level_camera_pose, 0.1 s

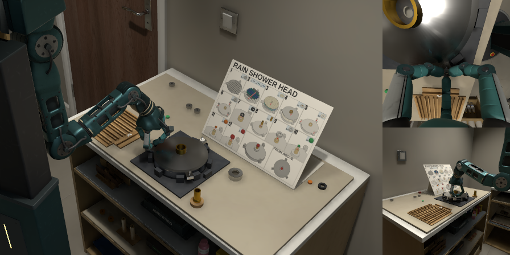R -106 1105 1327, 0 100 0, -95 0 -32, 12, tips 0 -14 136, 12 7 137, -13 7 136. Base. Camera 1171, 2 61 79, 100 -3 0
R474776582500600500405500468012t500500500i500500500m500500500 B500500500

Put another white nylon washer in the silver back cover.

R474776582500600500405500468000t500502499i495497496m504498497
